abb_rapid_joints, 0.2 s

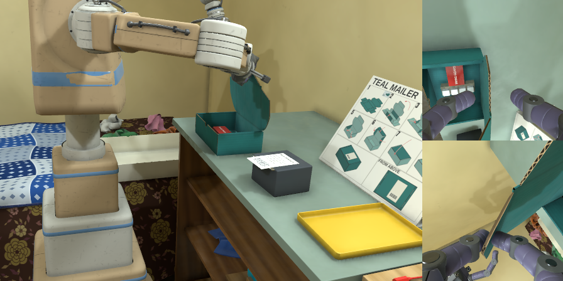R joints 92 50 -105 116 -4 -13 -69, 493 -74 1071, 55 77 -31, -49 0 -87, 0, tips 0 -9 147, 0 6 145. L joints 122 25 -115 81 -59 27 -25, 517 175 1067, 22 -30 -93, 97 7 21, 35, tips 0 26 146, 0 -26 147. Torso joints 505. Base. Camera -77 -1314 1336, 33 88 -34, 94 -33 5
T_ROB_R: MoveAbsJ [91.9,49.5,-104.8,116.2,-4.2,-12.9,-68.5], vmax, fine, tool0;
T_ROB_R: g_MoveTo 0.0;
T_ROB_R: Set_thumb [0.0,-9.4,146.5];
T_ROB_R: Set_index [0.0,5.9,145.2];
T_ROB_L: MoveAbsJ [121.7,25.3,-115.1,80.6,-58.8,27.4,-25.3], vmax, fine, tool0;
T_ROB_L: g_MoveTo 35.3;
T_ROB_L: Set_thumb [0.0,26.3,146.0];
T_ROB_L: Set_index [0.0,-25.6,146.7];
Set_torso [504.6];
Set_base [0.0,0.0,0.0];

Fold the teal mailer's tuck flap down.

T_ROB_R: MoveAbsJ [80.1,50.0,-106.7,116.8,13.4,-15.5,-92.6], vmax, fine, tool0;
T_ROB_R: Set_thumb [0.0,7.5,137.9];
T_ROB_R: Set_index [0.0,-10.7,136.4];
T_ROB_L: MoveAbsJ [121.7,25.1,-115.2,80.3,-58.8,27.4,-25.4], vmax, fine, tool0;
T_ROB_L: g_MoveTo 35.7;
T_ROB_L: Set_thumb [0.0,26.5,146.0];
T_ROB_L: Set_index [0.0,-26.0,146.8];
Set_base [-0.1,0.0,0.0];
